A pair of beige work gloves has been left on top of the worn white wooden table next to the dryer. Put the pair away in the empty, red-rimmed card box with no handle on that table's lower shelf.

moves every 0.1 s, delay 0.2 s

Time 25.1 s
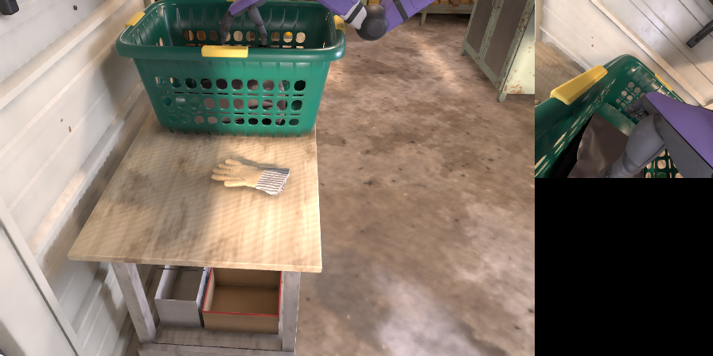C539 R483605537501600501400501507093t515490622i521603619m504605623r487605619l472601598e575598554

hold
R498497496
R496493490499499500500
R493487481499497499500
R491483473498496498500
R489478465497495499500
R490476459497494499500
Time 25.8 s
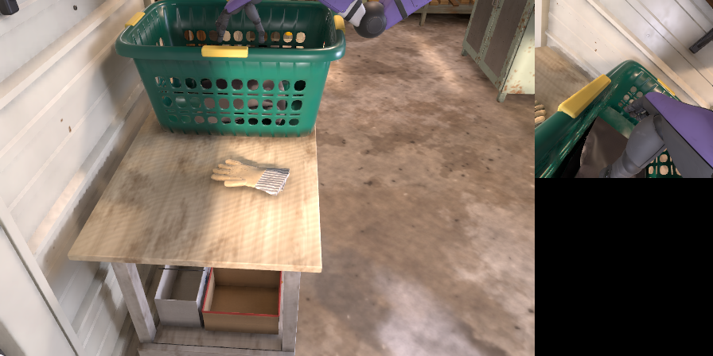C539 R482602533502600500400502505093t515490622i521603619m504605623r487605619l472601598e573596552

R491477455497494499500
R492479453496494498500
R495485452495494498500
R496491450494495500500
R498500449494495501500
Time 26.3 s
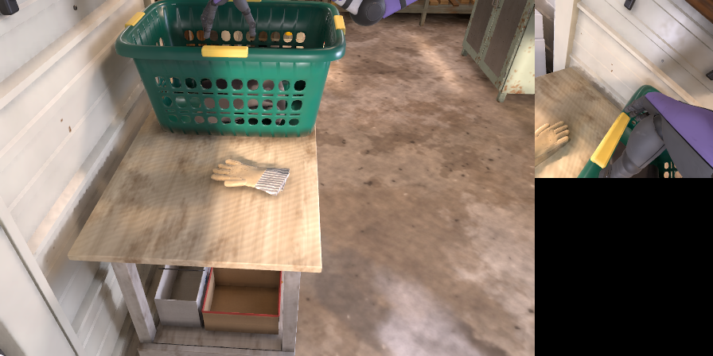C539 R476589507506600493400506493093t515490622i521603619m504605623r487605619l472601598e567583540

R500507450494496501500
R502513455495497501500
R502516465496498502500e511505481
R503517470497499503500e512507481
R505523469497500504500
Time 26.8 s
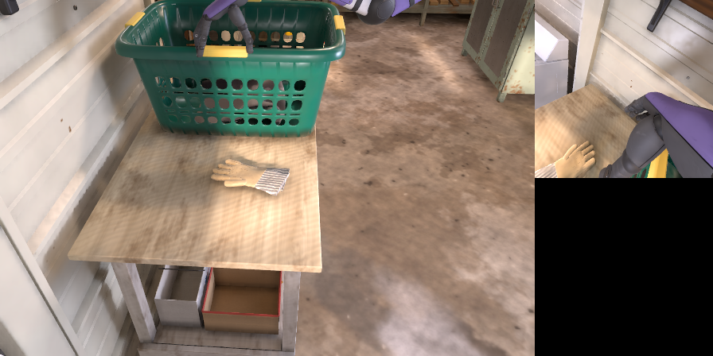C539 R476591481506598484401504485093t515490622i521603619m504605623r487605619l472602598e568578526

R507530466498501505500
R511537466499501505500
R513539467499501507500
R514543473500502508500
R516545476501501509500
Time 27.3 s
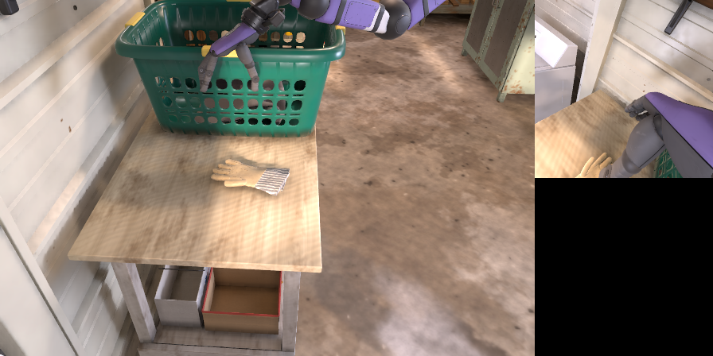C539 R480607463498598480401495485093t515490622i521603619m504605623r487605619l472602598e577584516

R515547483502500510500
R515550491502500510500
R514551497501499510500
R514551503500498510500
R513548507500497509500
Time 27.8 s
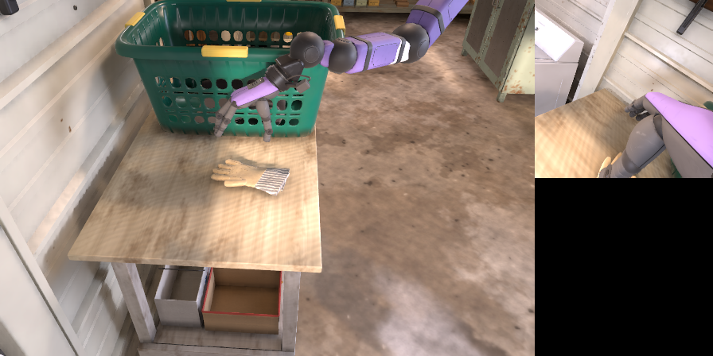C539 R487632454482597482403479485093t515490622i521603619m504605623r487605619l472602598e590598513

R513543508499497508500
R511533507499497506500
R509524506499497504500
R505513503
hold
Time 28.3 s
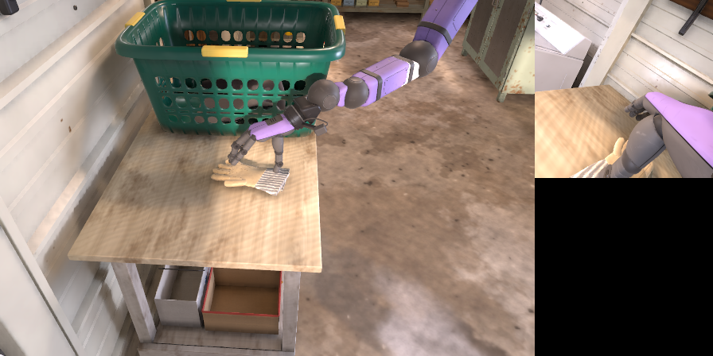C539 R494655457469593480408465480093t515490622i521603619m504605623r487605619l472602598e602612521

hold
hold
hold
R500500500 B500504496
B500513484
B500527469
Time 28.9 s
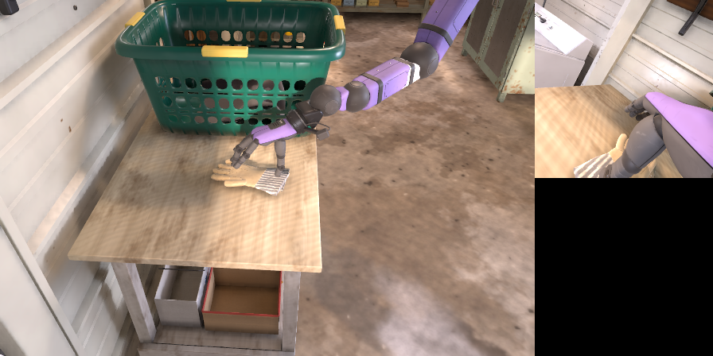C539 R494657458468593479409464480093t515490622i521603619m504605623r487605619l472602598e603614523

B499540454
B497550443
B494556434
B491560430
B489561429
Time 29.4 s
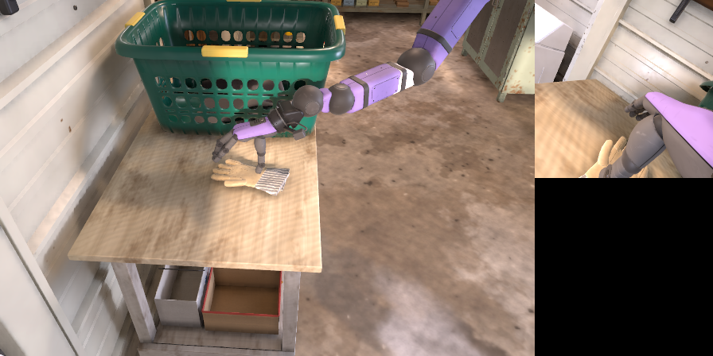C539 R480657464466593484407464494093t515490622i521603619m504605623r487605619l472602598e598614513

B486557432
B484550439
B485540450
R499500500500500501500 B488529462
B493517477
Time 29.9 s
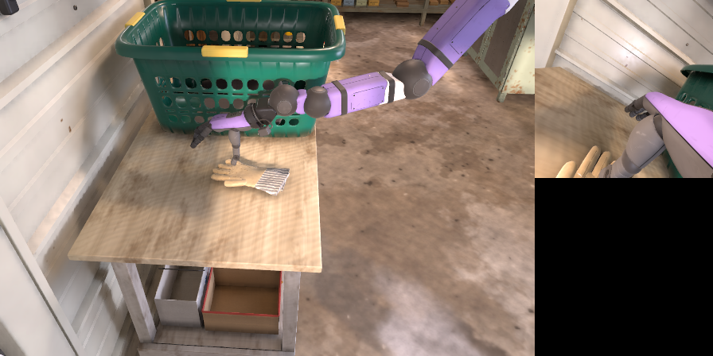C539 R464657476463593493408465518093t515490622i521603619m504605623r487605619l472602598e591614494

R500500501
hold
hold
hold
hold
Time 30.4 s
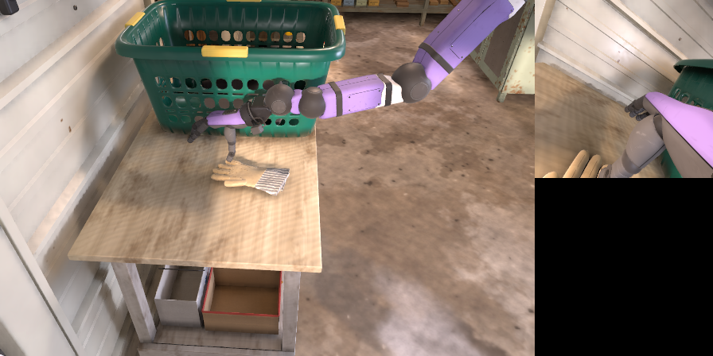C539 R462657480462592495410464523093t515490622i521603619m504605623r487605619l472602598e589614489

hold
Rt509505502i500504498m500501500
Rt537526501i501512495m500511497r500505498l500501499
Rt557556487i503525485m500527489r498516492l497504497
Rt548580467i505530478m500534482r497525484l493511492
Rt509585454i504521483m501530480r496525481l490516485
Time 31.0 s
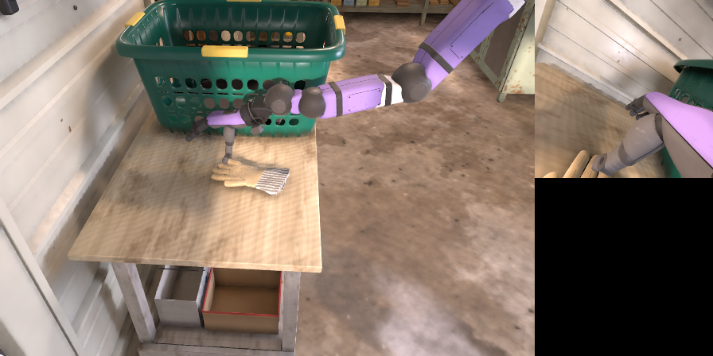C539 R462657480462592495410464523093t540504625i522612616m504612621r487608618l472602598e589614489

Rt483561464m501516488r497520482l492512488
Rt483529482m500509492l496506493
Rt491509495i500497503m500502497
Rt497502500i499484511m500493506r500498502l500499501
Rt501498502i498466515m500471517r501481514l501491507
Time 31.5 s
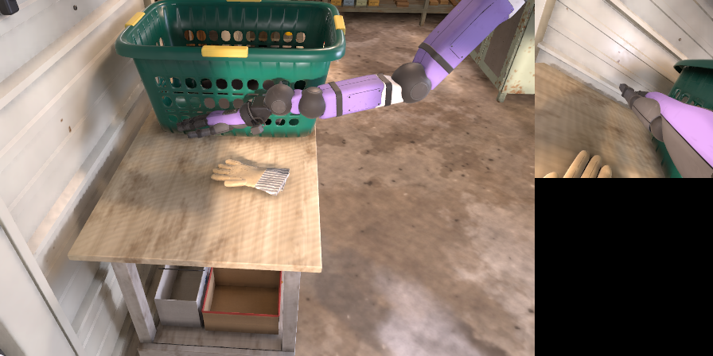C539 R462657480462592495410464523028t562600576i526637596m504648599r483640594l461618584e589614489

Rt503496503i498462510m500454516r502461518l504476513
Rt504495503i498469502m500457508r503455512l505467511
Rm500474501l504470505
Ri500493498m500488499l502482500
Rr500493498l501491499
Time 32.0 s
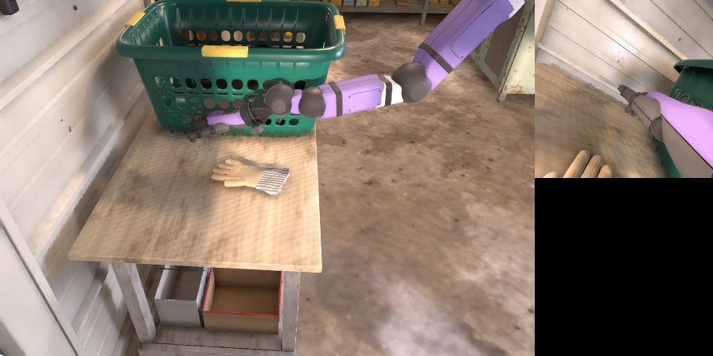C539 R462657480462592495410464523000t563597579i524593611m504600617r486598613l466590597e589614489

Ri500499500r500496499
R500507501
R499517502
R499527503500501500500
R499532503
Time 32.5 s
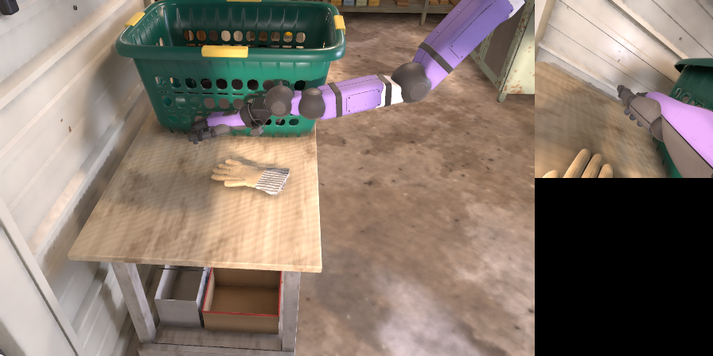C539 R462659480462592495410464523000t564596580i523589610m505592616r486587611l467576596e589614489

R500533502
R500530501
R500522499
R502515498
R509508495500497500500
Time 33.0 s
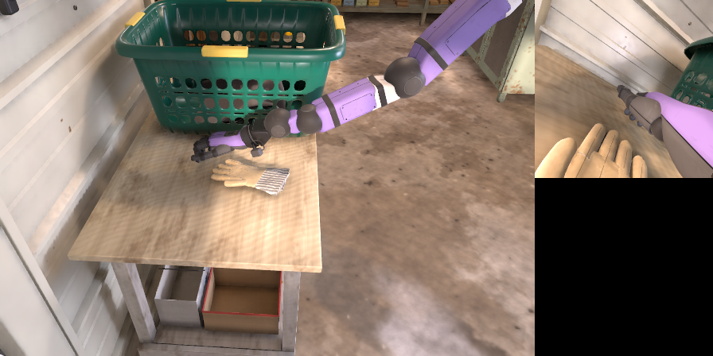C539 R462675481462592496410464524000t564596580i523589610m505592616r486587611l467576596e585611489

R518503490500495500500
R524502488500493499500
R524499485500492500500
R524499487500493500500
R526501487500493500500
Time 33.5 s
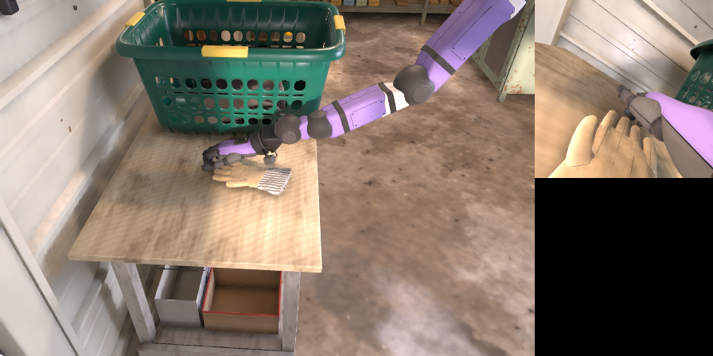C539 R470678476463592493408464516000t564596580i523589610m505592616r486587611l467576596e592616490

R524500488500493500500
R525500488500493500500
R524500488500492500500
R525501488500492500500
R525500489499493500500i500499500
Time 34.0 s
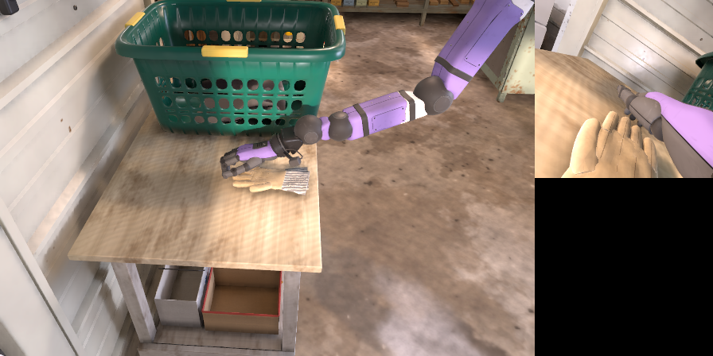C539 R483678469464592488407464503000t564596580i523589610m505592616r486587611l467576596e606625493

R525500489499493500500
R521501492500494500500
R516500493500495500500
R511500495500496500500
R506500498
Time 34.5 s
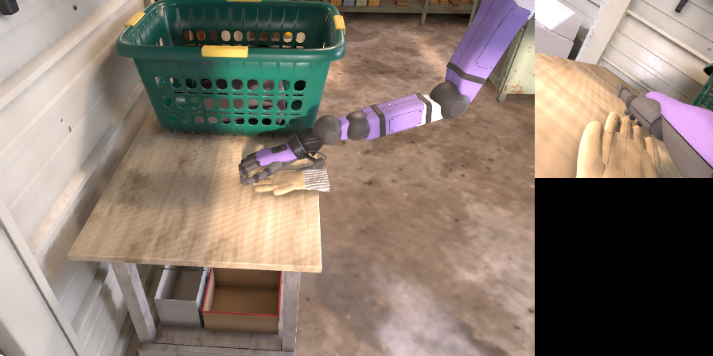C539 R496678464465592484407464492000t564596580i523589610m505592616r486587611l467576596e618629495

R501497499
R496493500
R495486501
R496478501
R508476500499500502500
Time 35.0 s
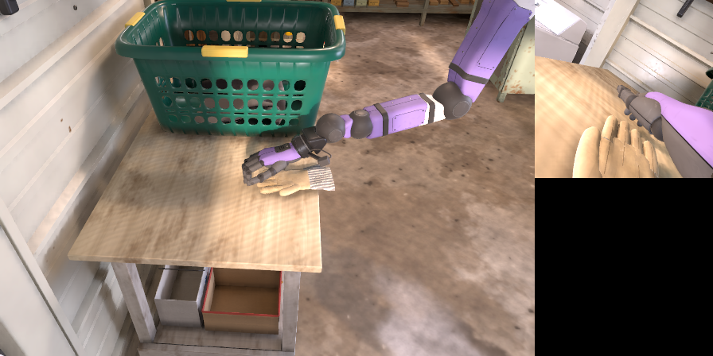C539 R497676463466592483407464489000t564596580i523588610m505592616r486587611l467576596e621630496

R522478499498501504500
R538487499498502507500
R545492498498502509500
R551498499498502510500
R550498499497502510500
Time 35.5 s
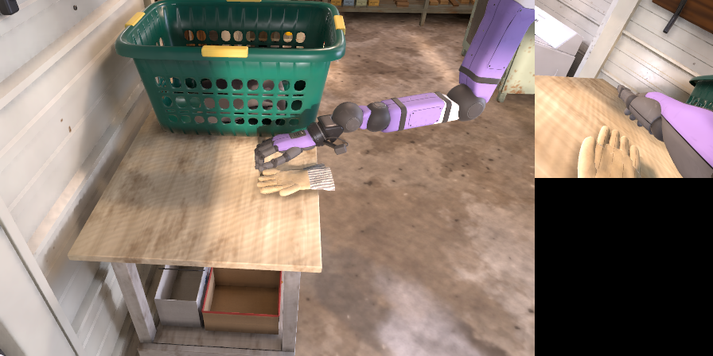C539 R507665462458589481410456492000t564596580i523588610m505592616r486587611l467576596e631632498

R550498498497502510500
R550498498498503510500
R546499498498503510500
R540499499498502509500
R531499499499501507500
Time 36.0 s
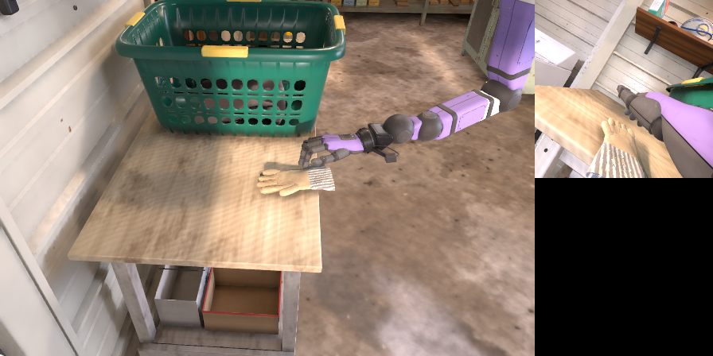C539 R534663461442579480420441498000t564596580i523588610m505592616r486587611l467576596e658632508

R523499500499501504500
R512499499499500502500
R504500500500500501500
R500501500
hold
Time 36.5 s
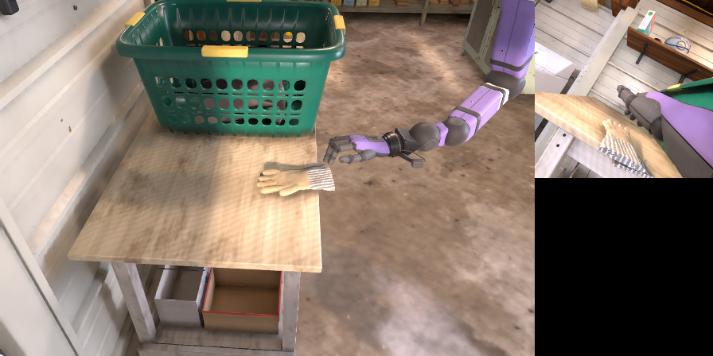C539 R546662461435573479426433501000t564596580i523588610m505592616r486587611l467576596e665628520

hold
Rt504496503i500502502m500501500
Rt512474517i499506507m500503502r500502502l500501500
Rt503444534i498511509m500507504r501507506l501506503
Rt472420539i498512506m500510505r501518506l503516505
Rt446421525m500506504r501518505l504521502
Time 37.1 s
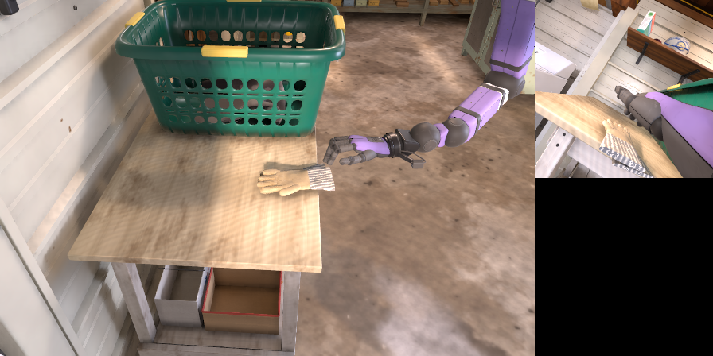C539 R546663461434573479426433501000t569589585i523591613m505594617r486588611l467577596e665628520

Rt452450509m500504502l504516499
Rt473474498i500501500m500503501r501501501l502507499
Rt488490497r500498501l501502500
Rt493497499i500499501m500496501r500497501l501501500
R501501501500500501500t496503499i500496502m500493501r500494500l501498501
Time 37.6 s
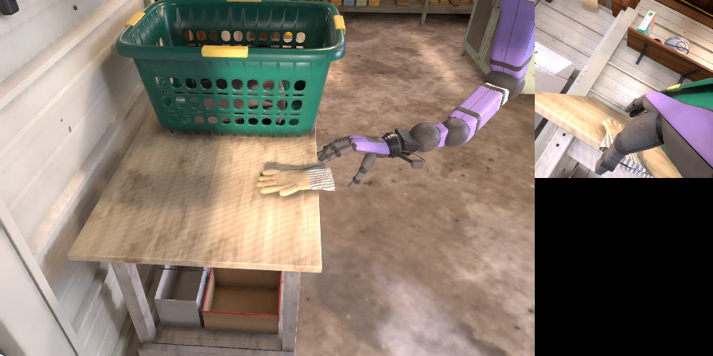C539 R546663461434573479426433501093t522495624i521603619m504604622r487607619l471599599e665628520

R502504503500499503500r500495500l500497502
R503507505500499504500i500497501m500495500r500496500
R503509507500499505500t500504500i500496501m500496500r500496500
R502509507500498507500t500504500i500496501m500496500r500496500l501497501
R502510507500498508500t500504500m500496500r500496500l501496502
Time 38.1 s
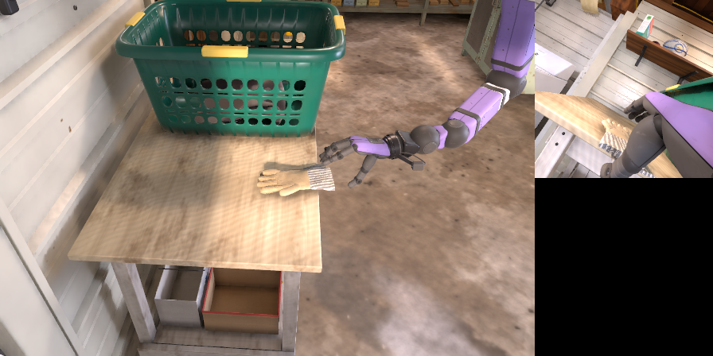C539 R547664462432570479428431500088t515495622i521599620m504598623r488600620l472597601e666628520

R501511507500498508500t500504500m500496500r500496500l500498501
R500510507500498508500t500504500m500496500r500496500
R499509506500498509500t500504500i500499500m499496500r500496500l500497501
R498509505500498509500t500504500m499496500r500496500
R496508504500498508500t500504500i500504499m500495500r500496500
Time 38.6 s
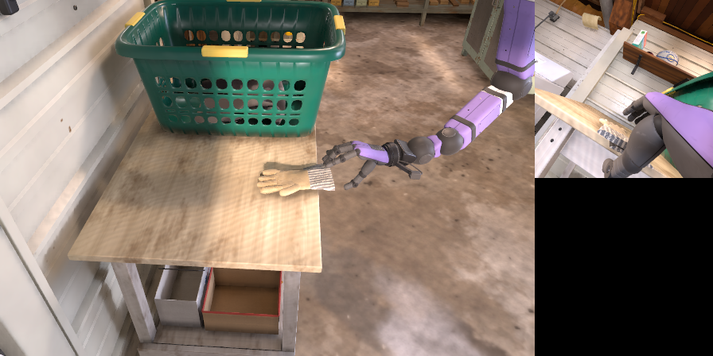C539 R547669466424560476439421498077t515501622i521596621m505591623r488594620l472594602e669628517

R495507504500498508500m500495500r500496500
R493506503500498508500t500503500m500495500r500496500l500501500
R493505503500498508500t500503500i500503499m500495500r500496500
R492503502500499506500m500495500r500496500l500499500
R492503501500499503500t499503500i500503499m500494500r500496500l500497501
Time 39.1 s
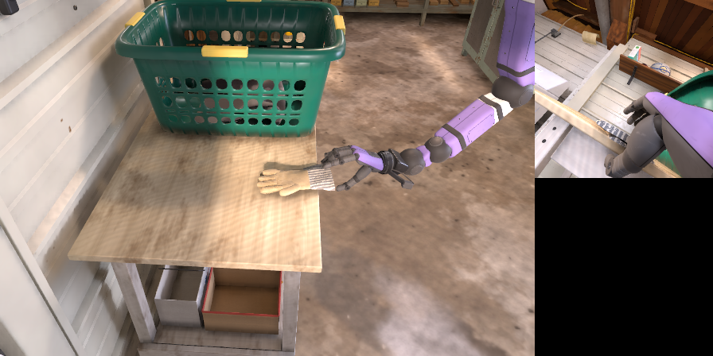C539 R545673468416547473452412496070t516506622i521599620m504584623r488588620l472591603e666630510

R492502500i500503499m500494500r500496500l500498501
R493501500500500501500t500502500m500494500r500496500l500501500
R494500499t500502500m500494500r500495500l500499500
R494500499t500497500m500494500r500495500l500497501
R496501500t500496500m500494500r500495500l500498501
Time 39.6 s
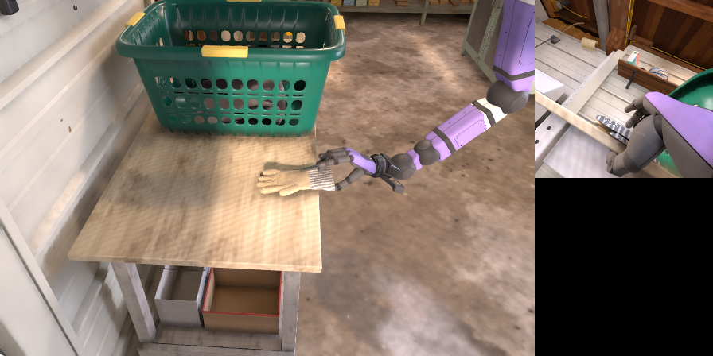C539 R541674469413541472458409495064t515510622i521603619m504575623r488581620l472590604e661631505

Rm500494500r500495500
R499500500m500494500r500494500l500498501
Rt500504500i500498501m500498499r500506500l500495501
Rt501513499i500494502m500497498
Rt501521497i500490503m500495497
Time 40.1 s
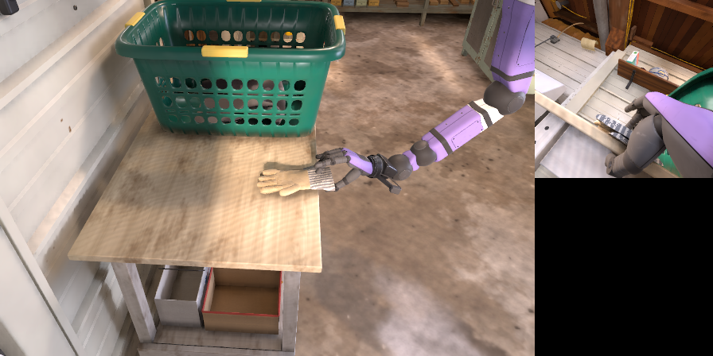C539 R539674469413541472458409495063t515507622i521603619m504568624r488573620l472587605e659632505

Rt501522496i499489503m500493498
hold
Rt501512497i500491501m501489498r500495500l501495501
Ri500493501m501487497r500494500l501494502
Rt501513496i500491501m501483496r500490500l500491502
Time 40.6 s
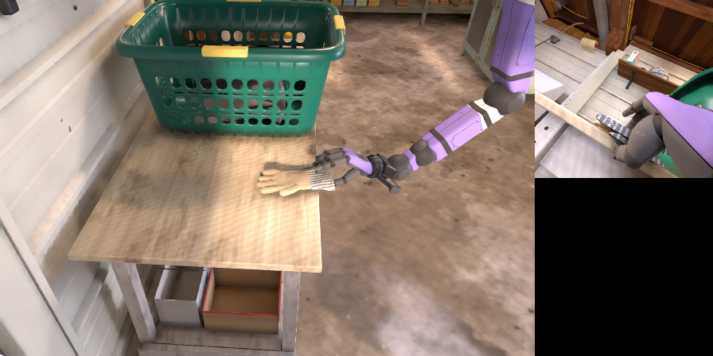C539 R539674469413541472458409495035t516529619i521591622m504567623r488581620l472583606e659632504

Rt501515495i500492500m500481495r500491500l500492501
R500501500500500499500i500494500l500494500
hold
hold
hold
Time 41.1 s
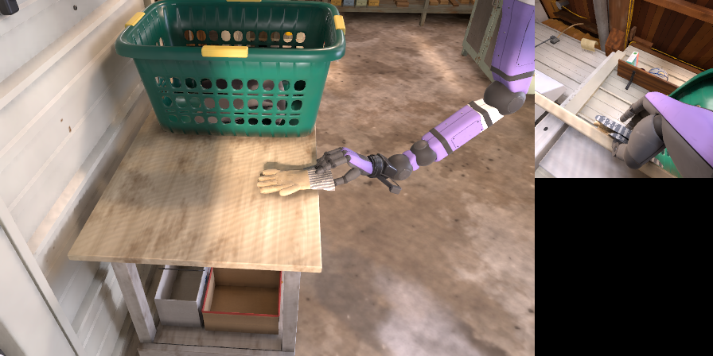C539 R539673469413541472459409495028t516529620i521578623m503565625r488569620l472571608e660631505

hold
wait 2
Rt502519493i500497500m502479492
Rt503530486i500490500m502476490
Rt503531485i500489500m502475490
Rt504535483i500485497m504465488r500494500l500494500
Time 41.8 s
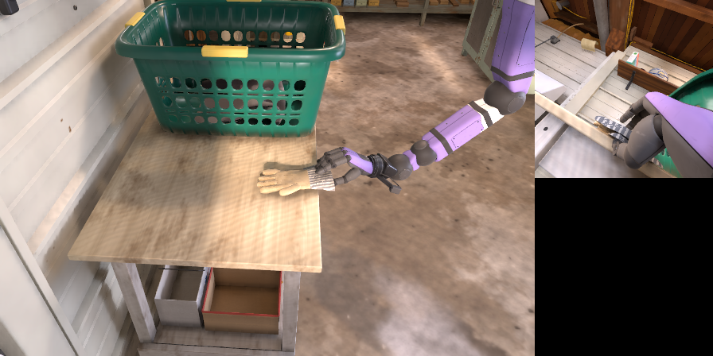C539 R539673469413541472459409495025t516531620i521576623m503566625r488568620l472570607e660631505

R499504500t503531484i500487496m507463485r500492500l500492500
Rt502530484m507461483
Rt502531483i499490497m505463483r501492497
Rt502532482i499491498m505464484r501491497
hold
